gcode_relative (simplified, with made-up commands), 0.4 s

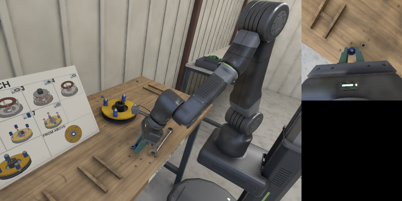R 344 406 47, 30 25 -92, 65 -76 0, 22. Base. Camera 71 816 536, 45 -75 -49, -81 -57 13

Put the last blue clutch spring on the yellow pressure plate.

G91 G1 X66.8 Y-71.6 Z31.8 A-0.1 B0.4 C-8.1 S0.0
